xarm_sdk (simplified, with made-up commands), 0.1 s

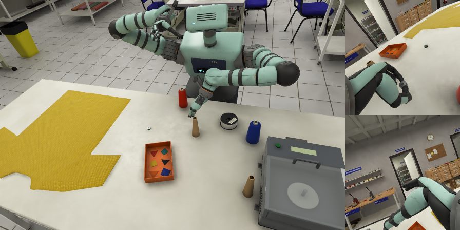R 482 -79 1241, 59 76 -27, 80 -54 26, 81, tips 13 -10 103, 18 89 104, 3 90 105. L 475 -14 852, -6 -31 -95, -98 18 0, 6, tips 15 -25 90, 15 -51 92, 5 -37 55. Camera 1198 223 1563, -67 -31 -68, -33 94 -11
right.set_servo_cartesian([482.2, -79.0, 1240.9, 135.9, -67.8, 98.2])
right.set_gripper_position(850)
right.move_thumb(12.6, -10.3, 103.3)
right.move_index(17.8, 89.0, 104.3)
right.move_middle(3.4, 89.6, 105.3)
left.set_servo_cartesian([474.9, -14.0, 852.1, 179.9, -18.7, -100.4])
left.set_gripper_position(61)
left.move_thumb(14.6, -25.2, 90.2)
left.move_index(15.0, -50.5, 91.8)
left.move_middle(5.2, -36.6, 54.5)

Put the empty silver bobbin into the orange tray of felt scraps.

right.set_servo_cartesian([483.1, -79.7, 1240.2, 135.9, -67.8, 98.1])
left.set_servo_cartesian([514.0, -43.8, 865.7, 180.0, -19.4, -99.1])
left.set_gripper_position(33)
left.move_thumb(14.6, -26.2, 89.2)
left.move_index(15.2, -46.9, 90.0)
left.move_middle(5.5, -37.6, 55.2)
